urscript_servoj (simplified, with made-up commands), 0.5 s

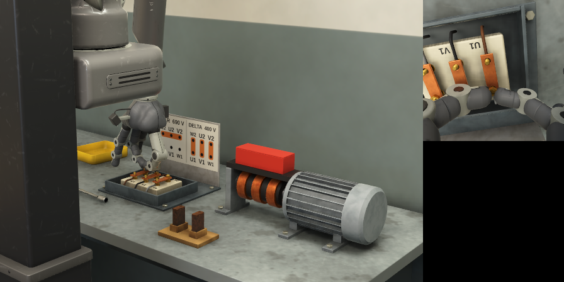R joints -24 60 12 104 -35 21 -25, 482 292 55, 1 3 -100, 21 98 3, 2, tips 0 -15 158, 30 95 176, 0 11 161, -30 95 176. Torso joints 941. Base. Camera -714 -910 573, 74 62 -26, 64 -77 1
servoj([-0.4213, 1.0391, 0.2035, 1.8113, -0.6025, 0.3668, -0.4411])
rq_move(251)
set_thumb([0.000, -0.015, 0.158])
set_index([0.030, 0.095, 0.176])
set_middle([0.000, 0.011, 0.161])
set_ring([-0.030, 0.095, 0.176])
set_torso([0.941])
set_base([0.000, 0.000, 0.0000])

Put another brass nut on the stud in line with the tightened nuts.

servoj([-0.4934, 1.0284, 0.1245, 1.8161, -0.4264, 0.3324, -0.1310])
rq_move(242)
set_thumb([0.000, -0.018, 0.158])
set_index([0.030, 0.096, 0.176])
set_middle([0.000, 0.014, 0.161])
set_ring([-0.030, 0.095, 0.175])
set_base([0.000, 0.000, -0.0002])
